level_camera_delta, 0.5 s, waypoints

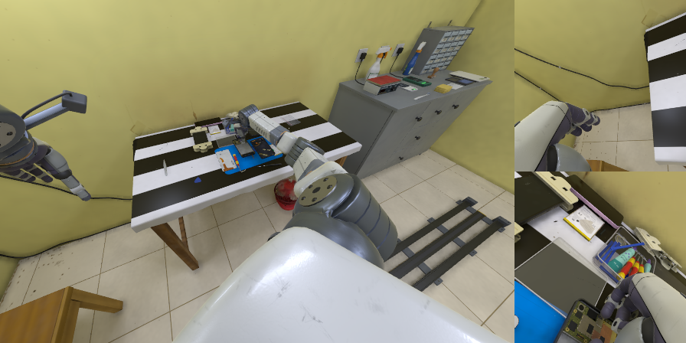R -92 555 767, 0 100 -1, -42 1 91, 14, tips 17 26 107, 17 68 108, 6 44 73, -10 41 63, -21 39 58. L -401 285 241, 0 100 0, 82 0 -57, 96, tips 15 12 123, 21 -106 124, 4 -106 125, -13 -107 122, -28 -104 102. Base. Camera 570, 0 72 69, 100 0 0

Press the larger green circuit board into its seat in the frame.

R500503500500501501489t500506500i501488500m500500501r500499503l500500502 B500500500
